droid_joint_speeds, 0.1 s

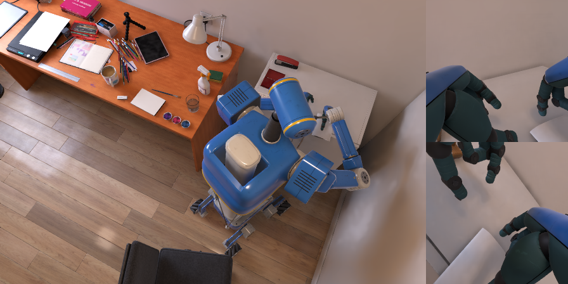R joints 45 35 -49 112 39 -80 32, 523 -18 856, -4 -9 -100, 81 57 -8, 72, tips 15 -12 123, 16 106 123, 6 44 74. L joints 10 35 -35 133 -7 -69 88, 511 86 890, 43 -48 -77, -88 -40 -25, 24, tips 15 -20 124, 15 -74 125, 6 -44 74. Torso joints 578. Base. Camera -474 -287 2389, 25 33 -91, 78 -63 -1

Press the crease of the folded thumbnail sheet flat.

[0.08, 0.15, 0.12, -0.30, 0.72, 0.29, -0.88, 0.25, 0.000, 0.000, 0.000, 0.000, 0.000, 0.000, 0.000, 0.000, 0.000, -0.35, -0.21, -0.46, 0.00, -1.23, 0.30, 0.10, 0.75, 0.000, 0.000, 0.000, 0.000, 0.000, 0.000, 0.000, 0.000, 0.000, 0.000, 0.000, 0.000, 0.00]
